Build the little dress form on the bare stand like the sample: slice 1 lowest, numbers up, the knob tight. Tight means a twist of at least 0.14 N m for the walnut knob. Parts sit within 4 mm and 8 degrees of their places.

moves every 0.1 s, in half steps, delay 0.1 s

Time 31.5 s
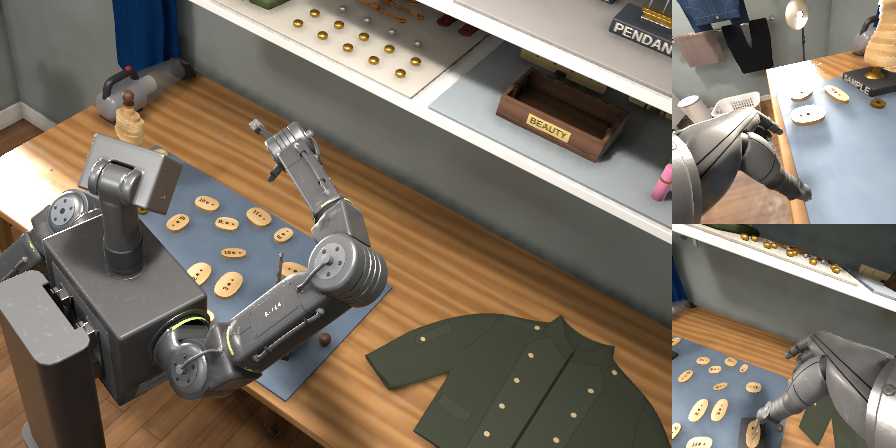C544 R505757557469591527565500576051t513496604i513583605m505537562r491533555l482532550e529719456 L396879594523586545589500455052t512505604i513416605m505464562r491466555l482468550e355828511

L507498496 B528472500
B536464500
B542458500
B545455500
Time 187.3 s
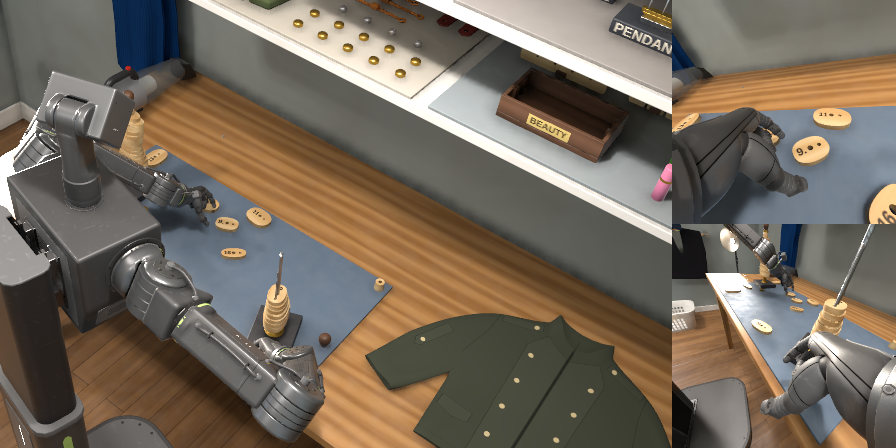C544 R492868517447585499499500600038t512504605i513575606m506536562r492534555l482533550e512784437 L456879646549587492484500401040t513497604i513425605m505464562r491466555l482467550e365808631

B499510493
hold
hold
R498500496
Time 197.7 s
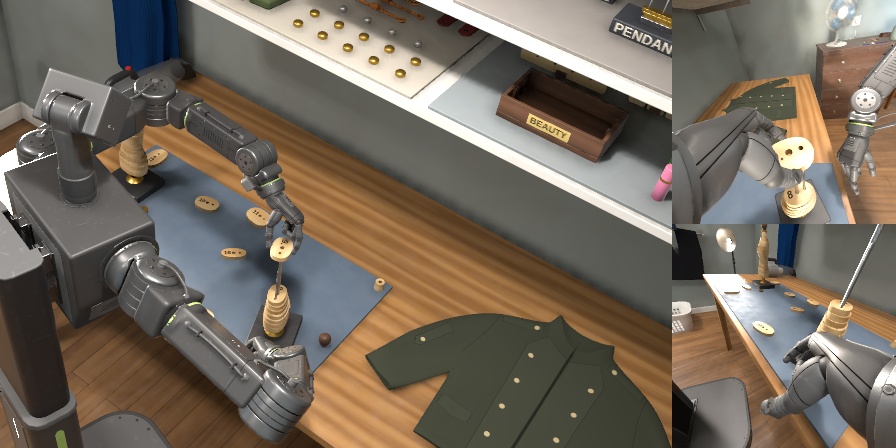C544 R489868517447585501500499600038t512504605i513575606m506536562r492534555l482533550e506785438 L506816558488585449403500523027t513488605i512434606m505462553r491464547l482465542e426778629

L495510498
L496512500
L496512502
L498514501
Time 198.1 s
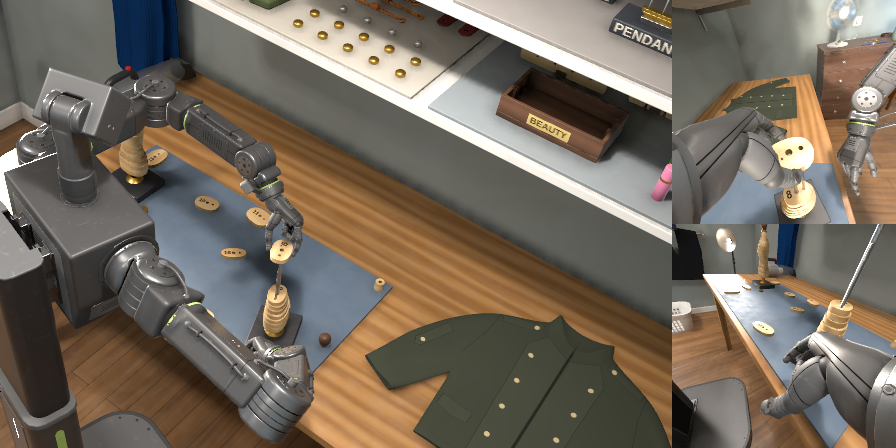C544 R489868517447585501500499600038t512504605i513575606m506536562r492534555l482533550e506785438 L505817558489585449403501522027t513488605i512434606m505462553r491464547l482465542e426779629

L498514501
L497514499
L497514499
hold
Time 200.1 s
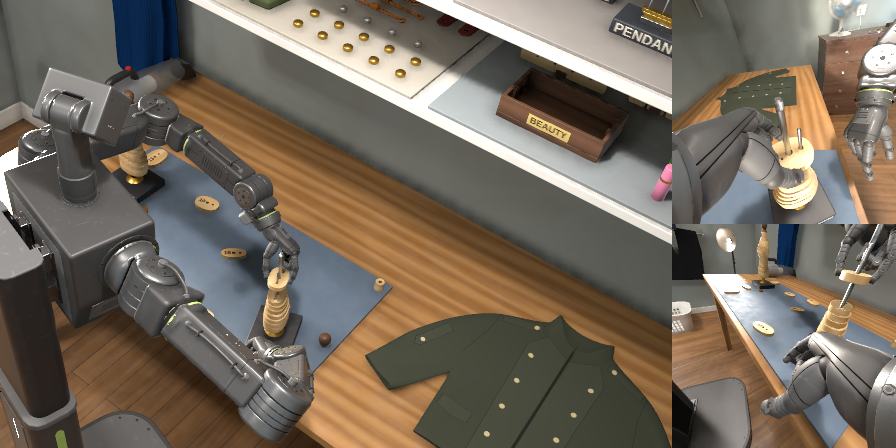C544 R489868517447585501500499600038t512504605i513575606m506536562r492534555l482533550e506785438 L505841558489585449402501522027t513488605i512434606m505462553r491464547l482465542e426791628

L496552500t501487498i501512498
L496538500t501490499i501510499
L497526499t501492499i501508499
Lt500497500i500502500
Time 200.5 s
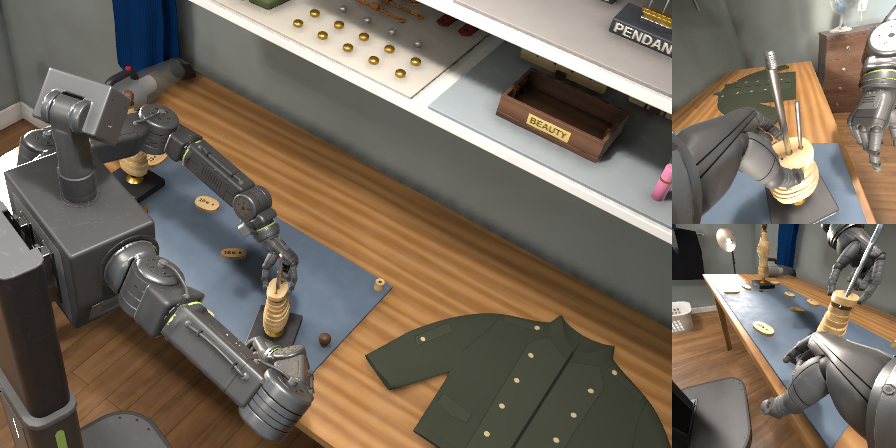C544 R489868517447585501500499600038t512504605i513575606m506536562r492534555l482533550e506785438 L505850558489585449402501521027t513488605i512434606m505462553r491464547l482465542e426796626

L497508499t500501500i500499500
Lt500502500i500499500
Lt500502500i500498500
Lt500502500i500498500
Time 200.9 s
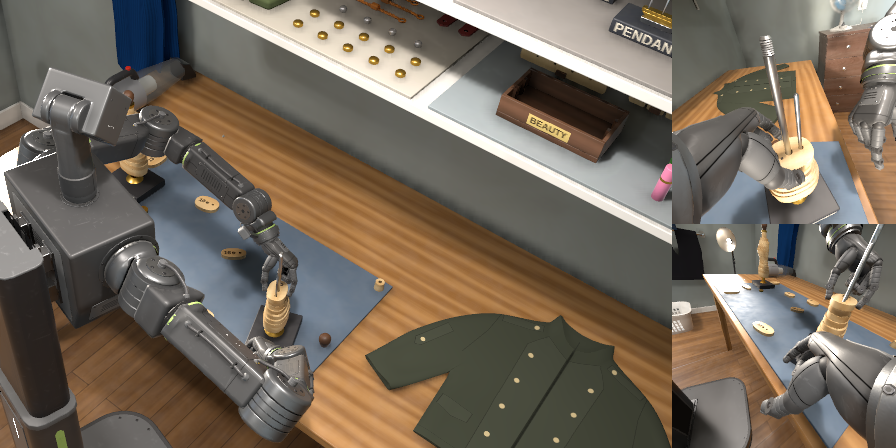C544 R489868517447585501500499600038t512504605i513575606m506536562r492534555l482533550e506785438 L505851558489585449402501521029t513490605i512432606m505462553r491464547l482465542e426798626

Lt500505500i500495500m500500501r500501501l500500501
Lm500501505l500501503
Lm500502506r500502505l500502505
R498498501t500496500i500504500 L497496504t499503500i500497500m500501506r500501504l500500503
R509498504 L499490514t499505500i500495500m500500505r500499504l501500502e499492503
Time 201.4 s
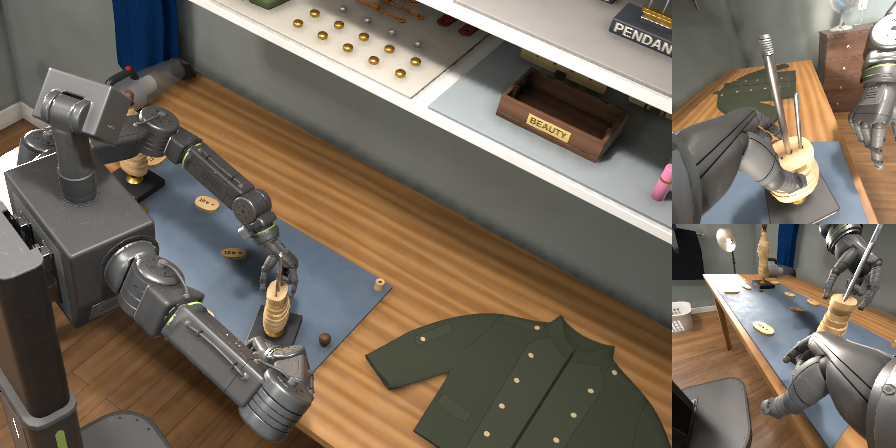C544 R489868517447585501500499600038t512504605i513575606m506536562r492534555l482533550e506785438 L505851558489585449402501521036t513494605i512427606m505464557r491465549l481467545e426798626

R522500511501500497500 L500482530r500500504l501500501e494484510
R544500522499500494500 L497476557500496500500t500503500r500501504l500500501e479482520
R565502531500500491500 L488474582500490500500l500500501
R588502541500500487500 L468484604501482502500l500500501
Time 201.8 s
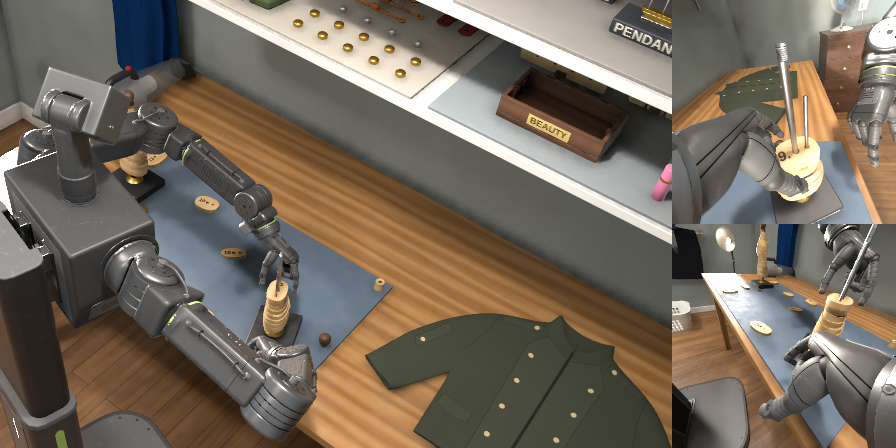C544 R492869518448585501500499600044t512500605i513578606m506536562r492534555l482533550e507785439 L506849561489585449402501521043t512499605i512422606m505464562r491466554l482467547e425796627

R603504546500498484500 L446496618503472501500l500500501
R615504551501498481500 L429510625504464500500l500500501
R620502553500498479500 L420520624504458500500l501500501
R624502555499498478500 L414526622504456500500e381492545
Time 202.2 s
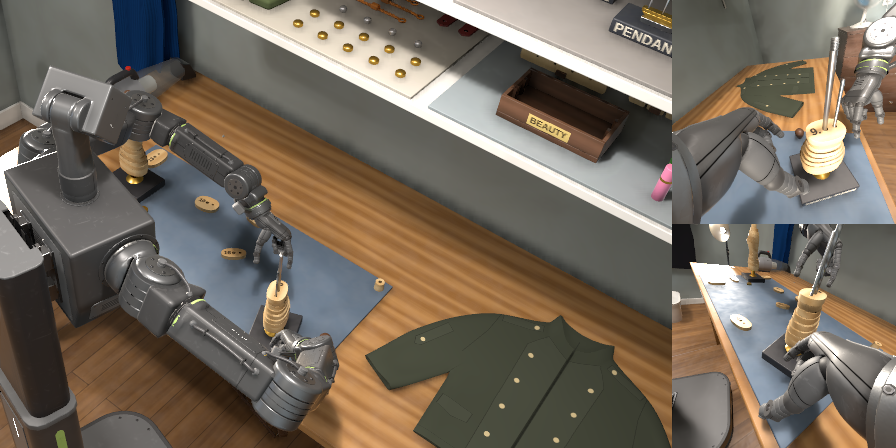C544 R508869524454589500499500600044t513500605i513578606m506536562r492534555l482533550e511787445 L500848579496586449400500508043t513499605i512422606m505464562r491466555l481467549e413794635

R624504555499500478500e535514572 L412528619504452500500e380498534
R624506555499500478500e533516578 L412530614505450502500l500500501e379504525
R622506556501500477500e531518581 L413530612504450503500
R617508555500498479500e526522586 L414532609504450503500
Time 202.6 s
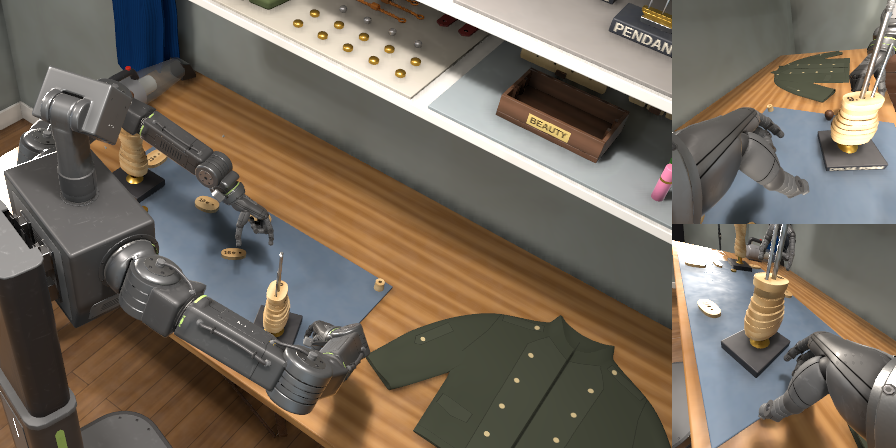C544 R527870533463593500499500600044t513500605i513578606m506536562r492534555l482533550e516789456 L488852598509587452401501483043t513499605i512422606m505464562r491466555l482467549e394793642

R610510551501498481500e521526589 L415532608504450503500
R592516548500498484500 L416532605505450502500
R571522543500500488500 L417532602505448502500
R545526532500500491500 L415534603505448502500
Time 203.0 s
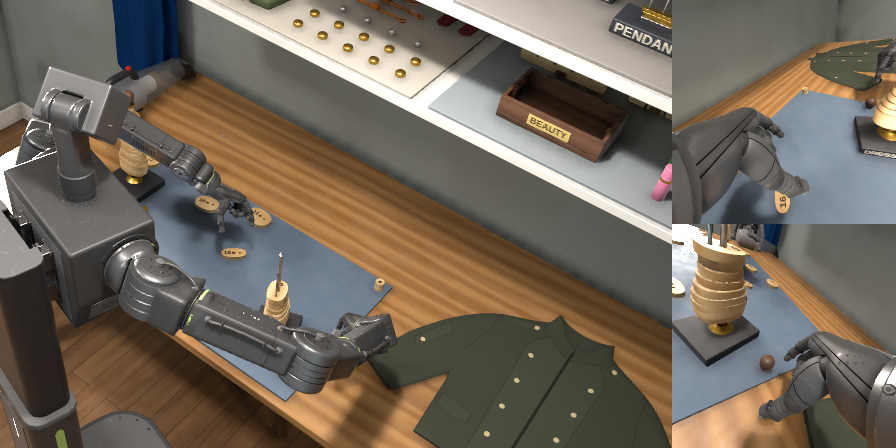C544 R545872541472596500497500600044t513500605i513578606m506536562r492534555l482533550e520793469 L476857615520588457409500458043t513499605i512422606m505464562r491466555l482467550e376795642

R524526523 L416534605505448504500
R509520513 L415534608505450504500
R501512506 L415536611505450504500
L413536612505450504500
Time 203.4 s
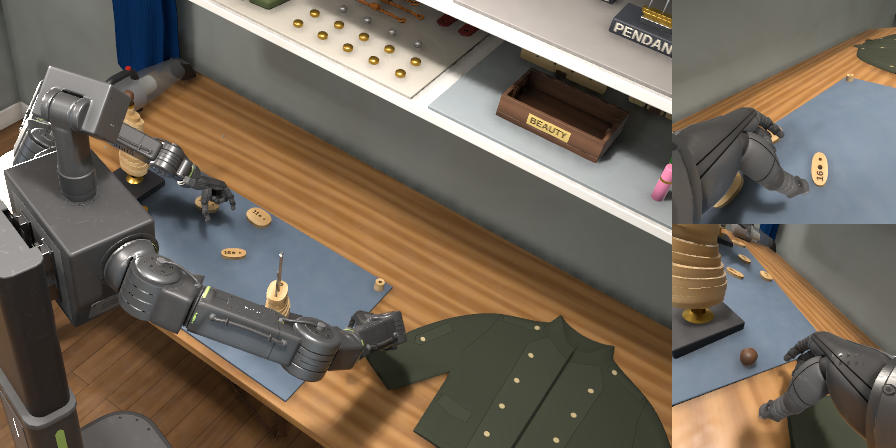C544 R551876545475597499497500600044t513500605i513578606m506536562r492534555l482533550e520797477 L464863632529589466424500434043t513499605i512422606m505464562r491466555l482467550e363796640

L413538612505452504500
L416540612504454503500
L420540608504458503500e476494493
L432540597502464504500
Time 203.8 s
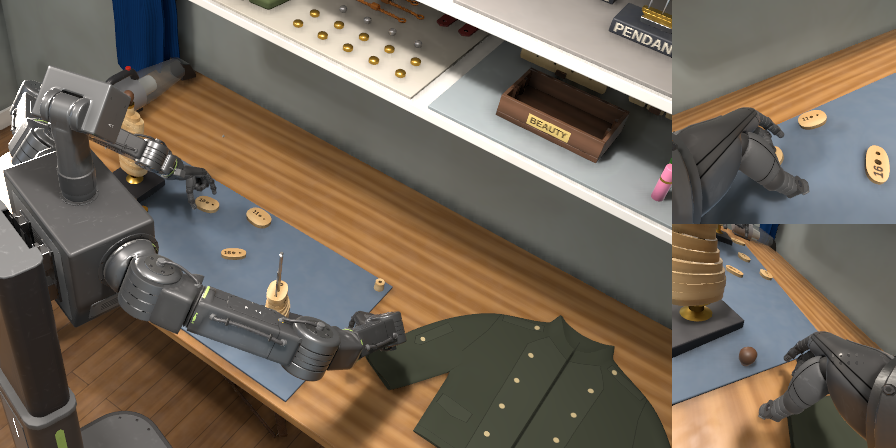C544 R551877546476597499497500600044t513500605i513578606m506536562r492534555l482533550e520798477 L451869650535591476444500417043t513499605i512422606m505464562r491466555l482467550e354796637

L445538583502472504500
L467538561
L485534540501490502500
L495524521
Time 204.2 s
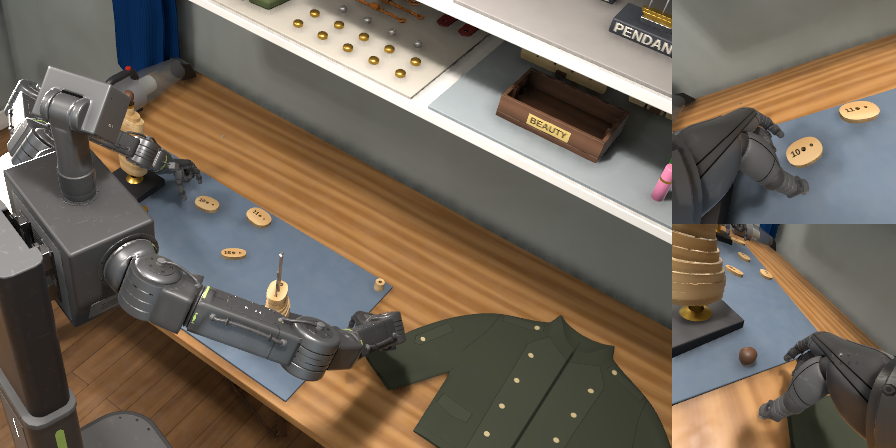C544 R551877546476597499497500600044t513500605i513578606m506536562r492534555l482533550e520798477 L442875664537591483458500409043t513499605i512422606m505464562r491466555l482467550e353796637

hold
hold
hold
L499500498
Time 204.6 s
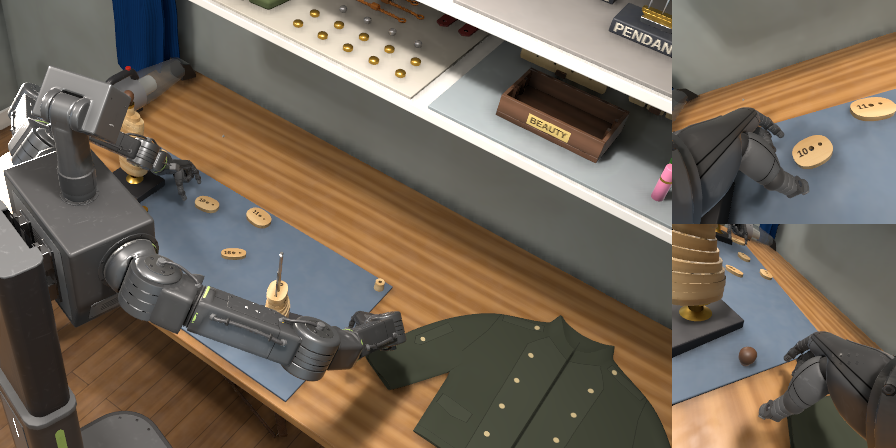C544 R552877546476597499497500600044t513500605i513578606m506536562r492534555l482533550e520798477 L442878667537591484460500408043t513499605i512422606m505464562r491466555l482467550e354798637

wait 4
L499498498
R501498497 L501498497
hold
hold
hold
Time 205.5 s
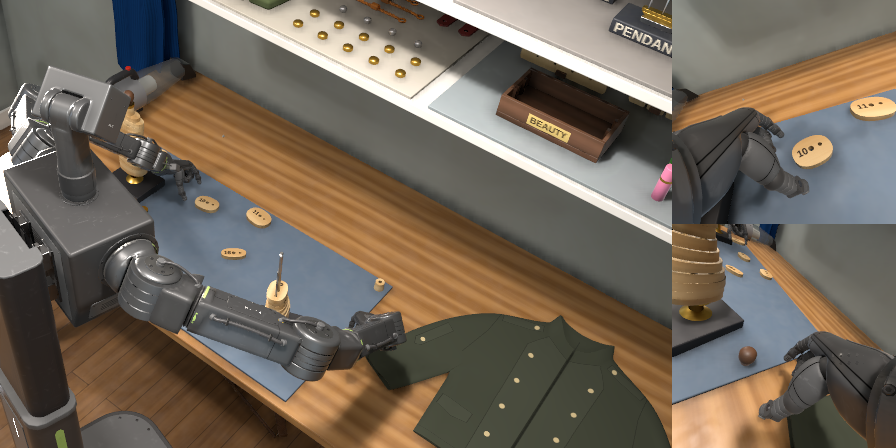C544 R552877546476597499497500600044t513500605i513578606m506536562r492534555l482533550e520798477 L442878667537591484460500408043t513499605i512422606m505464562r491466555l482467550e354798637

hold
L505502497
L517508498
L532520496
L545530498
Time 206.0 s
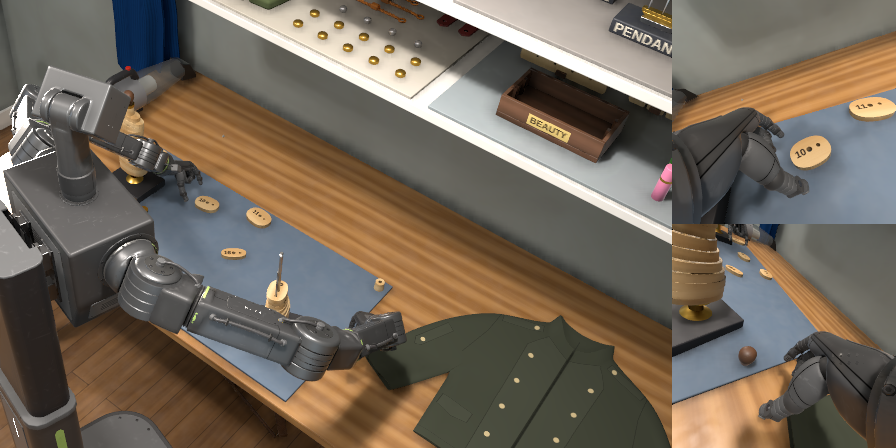C544 R552877546476597499497500600044t513500605i513578606m506536562r492534555l482533550e520798477 L443879667537591484460500408043t513499605i512422606m505464562r491466555l482467550e355798637

L548538496
L545542498
L530542497
L517540498
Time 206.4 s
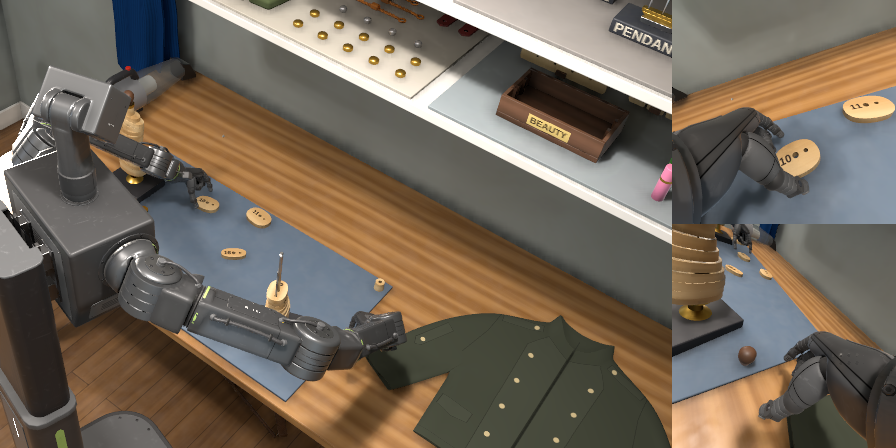C544 R552877546476597499497500600044t513500605i513578606m506536562r492534555l482533550e520798477 L450885667537591483460499408043t513499605i512422606m505464562r491466555l482467550e362804637

L508532498
L502524499502498499500
hold
hold
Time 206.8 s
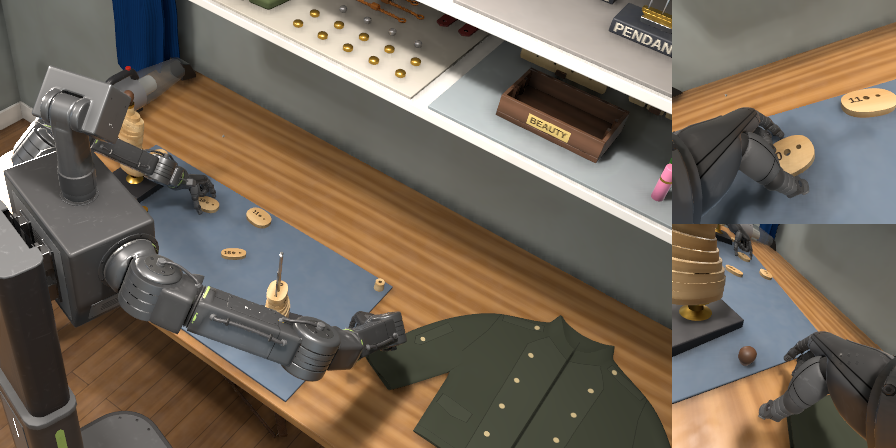C544 R552877546476597499497500600044t513500605i513578606m506536562r492534555l482533550e520798477 L452890666537591484460500408043t513499605i512422606m505464562r491466555l482467550e366808636

hold
Lt500498500i501501500
Lt500493500i501506500
Lt500489500i500510500
Lt500488500i500510500
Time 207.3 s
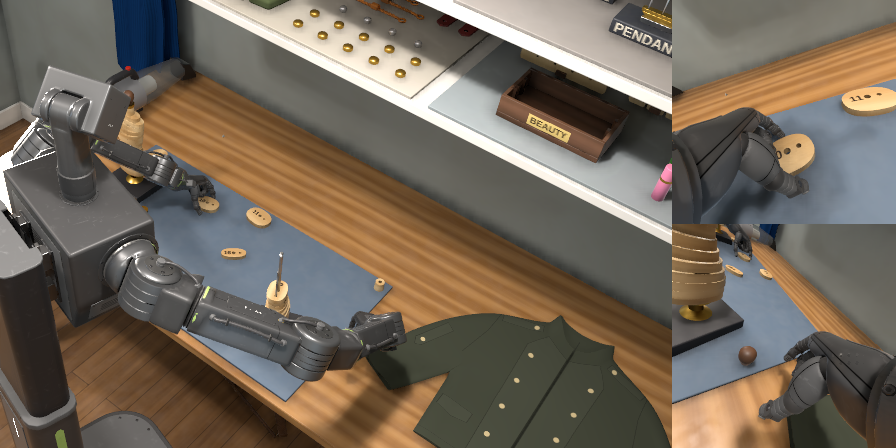C544 R552877546476597499497500600044t513500605i513578606m506536562r492534555l482533550e520798477 L452891666537591484461500408041t513498604i513426606m505464562r491466555l482467550e366809636

Lt500496500i500502500
Lt500487499i501511499m500500498r500500498l501500498
Lt500478497i502519496m500500497
Lt500477497i502521496r500500497
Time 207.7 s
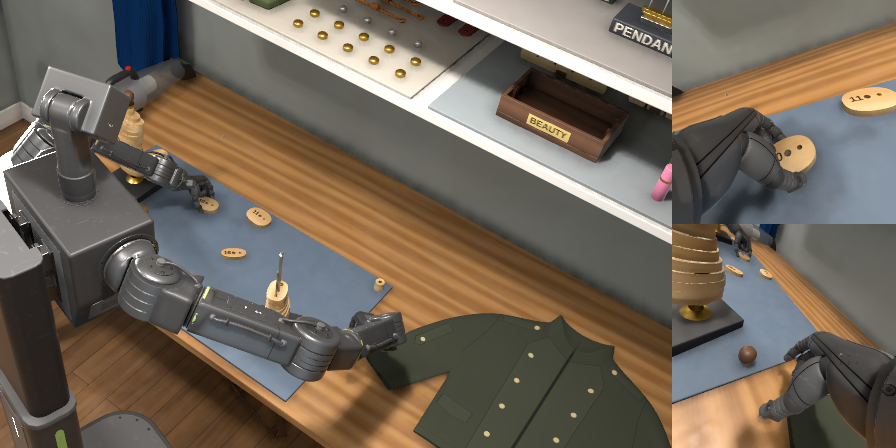C544 R552877546476597499497500600044t513500605i513578606m506536562r492534555l482533550e520798477 L452890667537591484461500408030t514491604i513433606m505464561r491466554l482467549e366809636

Lt501476496i502523495m500500497l500500498
Li502523495r500500498
L499502498t501476495m500500497r500500498l500500498
Li502522495r500500498
Lt501477496i502521496m500500497r500500498l501499498
Lt501479497i502520496r500500498
Lt501481497i502518497m500500498r500499498l500499498
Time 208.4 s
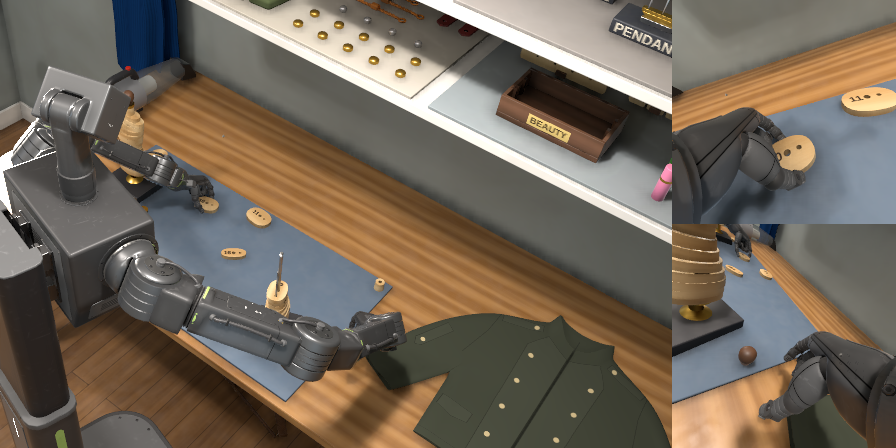C544 R552877545476597499497500600044t513500605i513578606m506536562r492534555l482533550e520798477 L452890666537591484461500408029t514490604i513434605m505463555r492467550l482466545e366809636

L499498498t500484498i501515498m500499498r500499498
R499488498 L499486498t500485498i501514498l500500498
R499476498 L502468495500502500500t500486498i501514498r500499499
R499454498 L509444479499506498500t501485498i502515498
R496434497 L518426458500512500500t501484498i502516497r500499499l500499500
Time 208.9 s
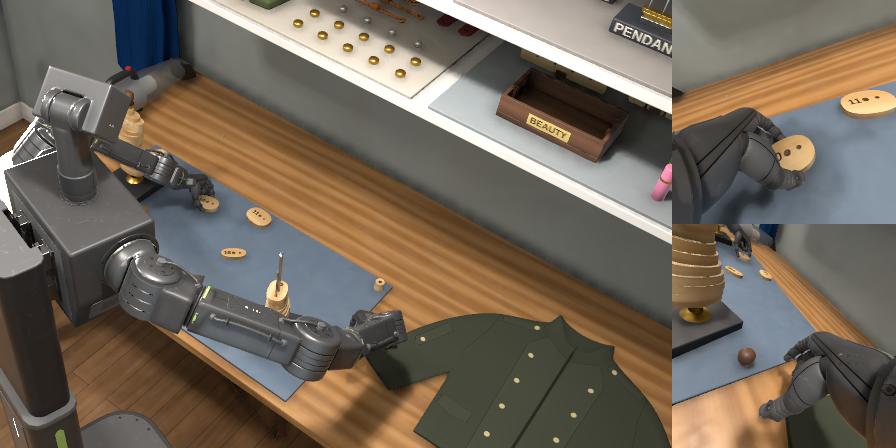C544 R552875546476597499497500600044t513500605i513578606m506536562r492534555l482533550e521797477 L452888666537591484460500408029t513490604i512433605m505462553r492465548l482465543e365808636

R498414496e508450473 L533416432500520500500t501483498i502517497r500499499e491458516
R496404497e507446471 L542412411500528500500t501482497i502519496e498458517
R499408498e506448478 L551412397500534500500t501481497
R499418498 L552414392500538500500
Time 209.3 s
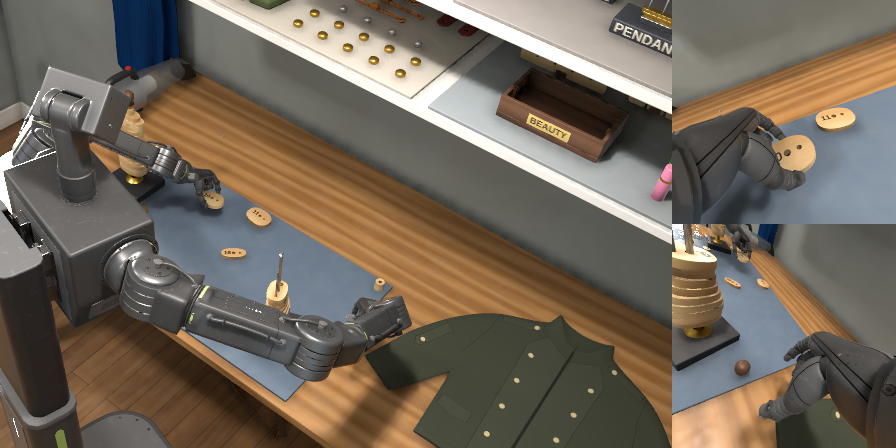C544 R552863545476597499498500600044t513500605i513578606m506536562r492534555l482533550e522790472 L457876656536591481451500413029t513490604i513434605m505462553r492464547l482465543e363802638

R497436499 L555416388500542500500i501518497
R497454499 L557416387500544500500
L557418384497546499500
R499486498 L557418384498548501500
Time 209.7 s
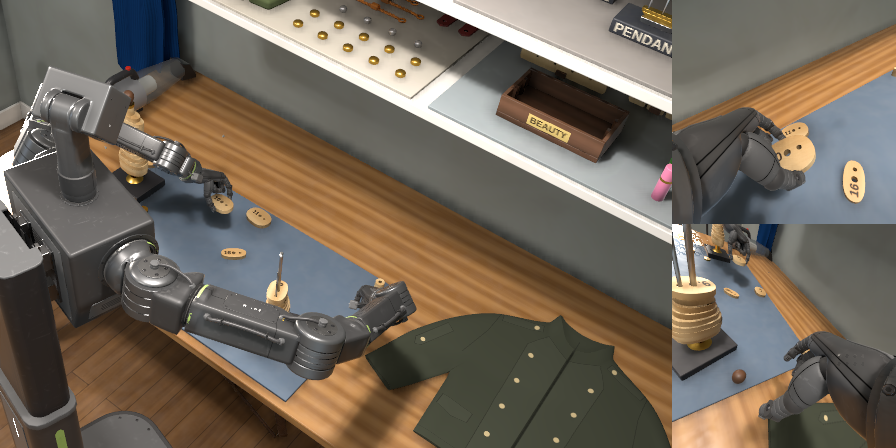C544 R552853546476597499497500600044t513500605i513578606m506536562r492534555l482533550e522785469 L466863639531592474434501425029t513490604i513433605m505462553r492464547l482465543e365798640

R499494498 L557420384498550501500e554474516
L557420384500550500500e563470516
L557420384500552500500t501482498i501517497
L557420384499552498500
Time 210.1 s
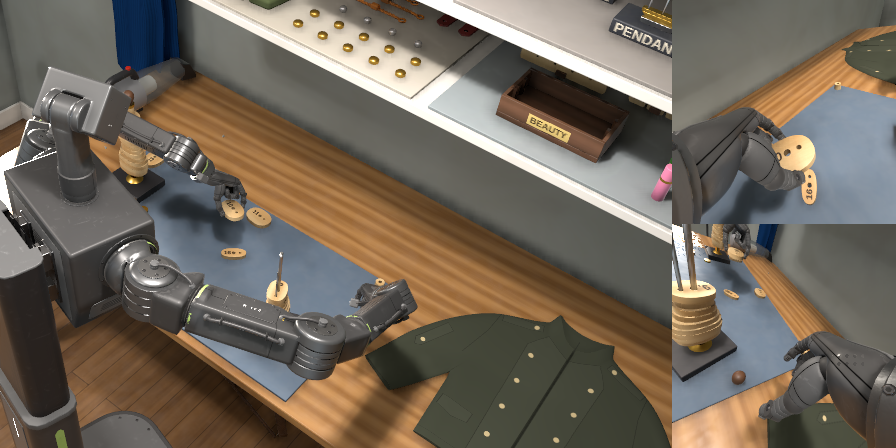C544 R552852545476597499497500600044t513500605i513578606m506536562r492534555l482533550e522784469 L475851621522592467417500444029t513490604i513433605m505462553r492464547l482465543e372794642

L557420384499552498500
L557420384499550498500
L557422384500548500500
L557422384500548500500t501483498i502516498
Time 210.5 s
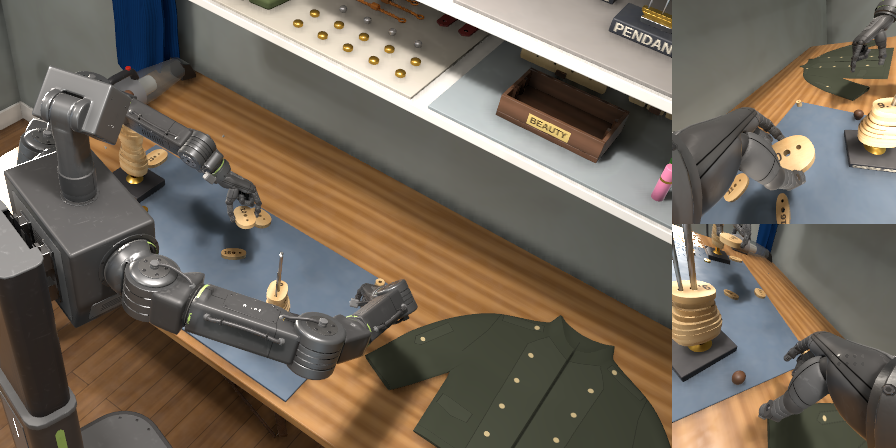C544 R552852545476597499497500600044t513500605i513578606m506536562r492534555l482533550e522784469 L483839603513592462405500469029t513490605i512433605m505462553r492464547l482465543e385790643

L556422382500548500500e609464483
L556422382500546500500e611458478
L556424382500544500500
L556426382500542500500
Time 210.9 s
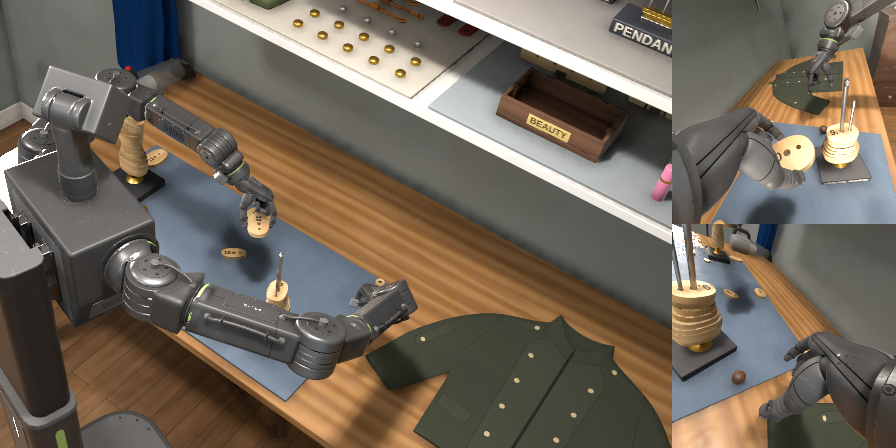C544 R552852545476597499497500600044t513500605i513578606m506536562r492534555l482533550e522784469 L492827585503592460400500493029t513490605i512433605m505462553r492464547l482465543e401785641

L556428382499538498500
L554432386499534498500
L548446396499528498500
L541462412499522498500
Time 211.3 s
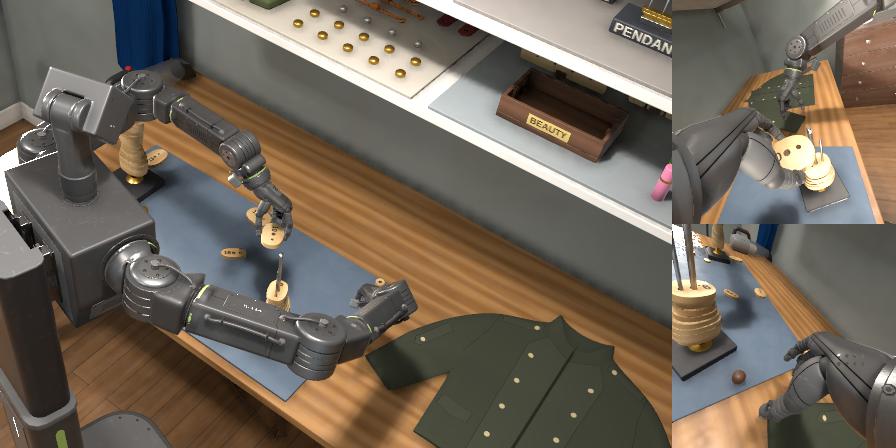C544 R552852545476597499497500600044t513500605i513578606m506536562r492534555l482533550e522784469 L501816567494592461401500514029t513490605i512433605m505462553r492464547l482465543e418780635

L526488440499514498500e554496461
L515508465499508498500t500484498e532504476
L503514485e516508487
L499512494e508508493
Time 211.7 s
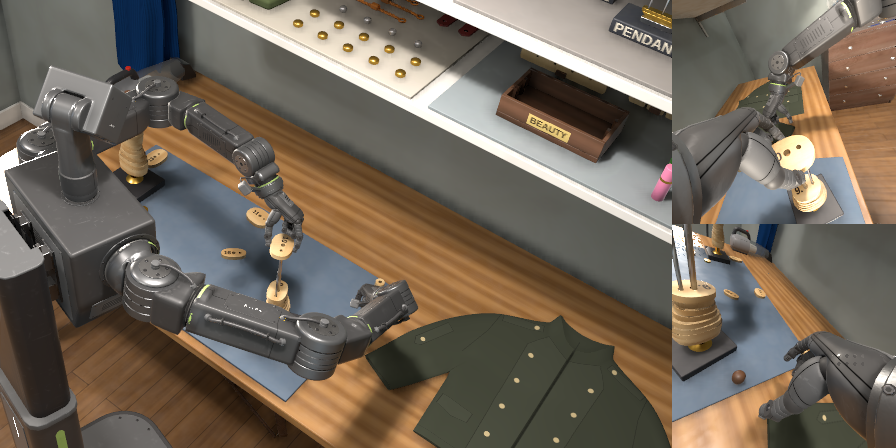C544 R552852545476597499497500600044t513500605i513578606m506536562r492534555l482533550e522783469 L506814558491592461402500522029t513490605i512433605m505462553r492464547l482465543e428778628

Le502500499
hold
L497498499500500500500
L496498500
